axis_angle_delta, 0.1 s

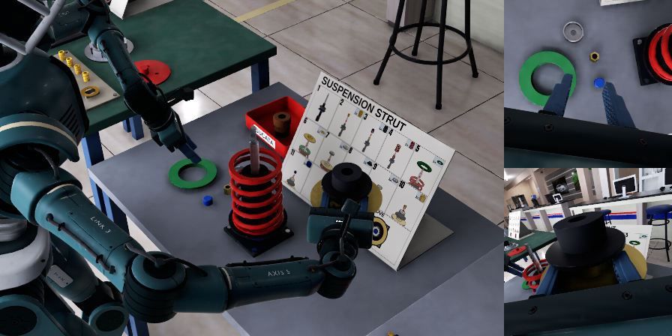R 590 -300 1084, 47 88 0, 88 -47 0, 54. L 398 185 876, 50 -2 -87, -4 -100 0, 43. Base. Camera 148 -1304 2022, 20 75 -63, 96 -29 -4

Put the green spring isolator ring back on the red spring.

right position: 0.0 0.0 0.2; rotation: 0.77 -0.64 -0.03 0.3; gripper: 4.2
left position: -0.2 3.9 -3.8; rotation: 0.12 -0.04 0.99 4.0
